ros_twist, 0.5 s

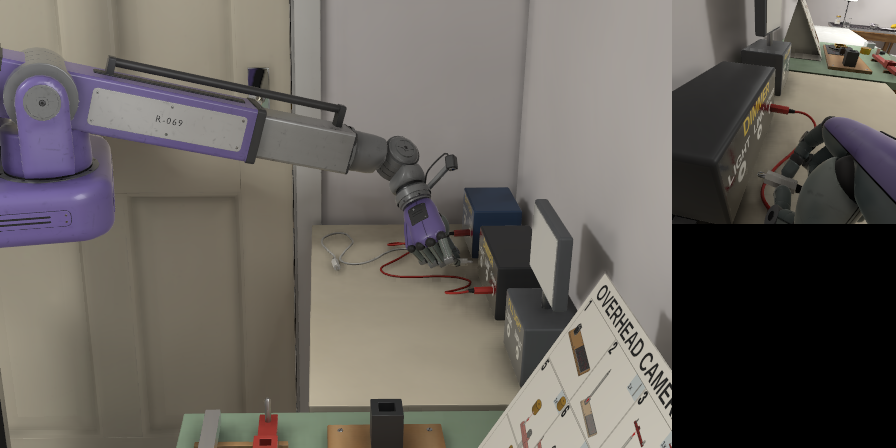R 732 -97 29, 51 -19 -84, -36 -93 0, 0, tips 17 36 104, 19 58 104, 7 33 70, -8 29 64, -17 31 56. Base. Camera 166 -1605 720, 21 91 -36, 97 -22 0

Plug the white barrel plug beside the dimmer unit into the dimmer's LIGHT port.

twist: {linear: {x: -0.002, y: -0.002, z: 0.005}, angular: {x: -0.01, y: -0.01, z: 0.18}}
gripper: {position: 0.000}
thumb: {thumb_x: -0.001, thumb_y: -0.002, thumb_z: 0.001}
index: {index_x: -0.002, index_y: 0.002, index_z: 0.001}
middle: {middle_x: 0.000, middle_y: 0.000, middle_z: 0.000}
ring: {ring_x: 0.000, ring_y: 0.000, ring_z: 0.000}
little: {little_x: 0.000, little_y: 0.000, little_z: 0.000}
cmd_vel: {linear: {x: 0.000, y: 0.000}, angular: {z: 0.000}}
